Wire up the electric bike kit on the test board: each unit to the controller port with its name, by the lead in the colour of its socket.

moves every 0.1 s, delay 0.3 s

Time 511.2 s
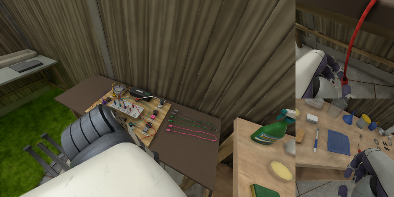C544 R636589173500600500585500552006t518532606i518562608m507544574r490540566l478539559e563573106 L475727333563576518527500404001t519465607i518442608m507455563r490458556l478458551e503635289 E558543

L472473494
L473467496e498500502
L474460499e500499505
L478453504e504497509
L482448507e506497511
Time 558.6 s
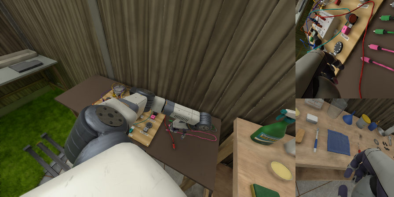C544 R636589173500600500585500552006t518532606i518562608m507544574r490540566l478539559e563573106 L548666345482597482571500430055t515501624i515406626m506457574r490460565l478461559e498598350 E558543

L500500500
hold
hold
hold
hold
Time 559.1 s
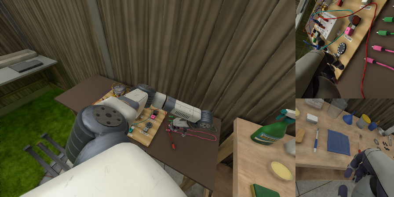C544 R636589173500600500585500552006t518532606i518562608m507544574r490540566l478539559e563573106 L548663345481596481571500430055t515501624i515406626m506457574r490460565l478461559e499593353 E558543

hold
Le502495502
Le506486505
Le509480507
Le510475508
Le512475507
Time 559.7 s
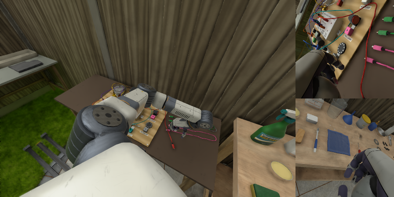C544 R636589173500600500585500552006t518532606i518562608m507544574r490540566l478539559e563573106 L548663344481596481571500430055t515501624i515406626m506457574r490460565l478461559e499592353 E558543

Le512473506
Le513474504
Le516474502
Le515475501
L500500499499497500500t500494498i500508495e512481500
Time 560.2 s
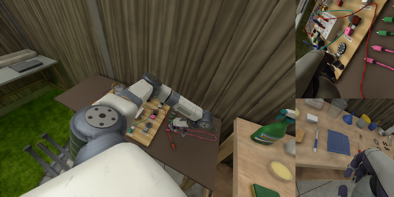C544 R636589173500600500585500552006t518532606i518562608m507544574r490540566l478539559e563573106 L548663345481596481571500429055t515501624i515406626m506457574r490460565l478461559e504581356 E558543

L499502497499493500500t500489492i500511489e507492499
L499505493499488501500t500487485i501513483
L499508491498484501500t500490485i501510487
L500509490498482501500t501489490i501510494
L499509490498481500500t501489496i501510499
